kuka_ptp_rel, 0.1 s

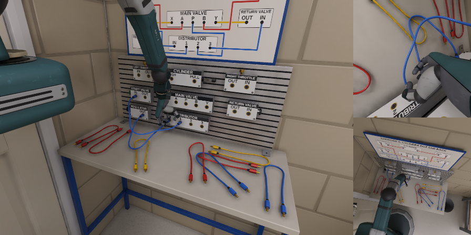R joints -3 70 80 18 -113, 650 -8 92, 42 -53 -73, -21 73 -65, 14, tips 18 28 106, 17 69 108, 6 44 74. Torso joints 787. Camera -61 -391 466, 82 42 -39, 47 -88 2

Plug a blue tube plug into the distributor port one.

PTP_REL {A1 0.01, A2 -0.32, A3 0.67, A4 -0.35, A5 -0.01}
GRIP(14.4)
SET_index({index_x 0.4, index_y -1.4, index_z 0.0})
